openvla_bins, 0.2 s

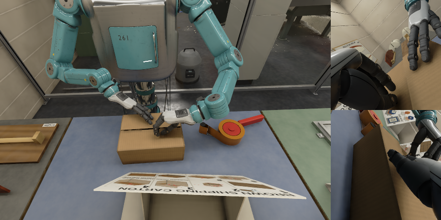R -143 44 721, 12 85 51, 87 16 -47, 30, tips 55 104 75, 27 145 95, 3 153 102. L -16 81 613, -47 67 57, 87 24 44, 5, tips 15 -39 123, 21 -58 126, 4 -58 125. Base. Camera 616, -2 -70 -71

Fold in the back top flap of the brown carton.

127 128 128 128 129 129 75 128 128 128 128 128 129 129 128 129 128 128 128 128 128 128 33 128 131 129 128 127 128 128 127 129 128 128 128
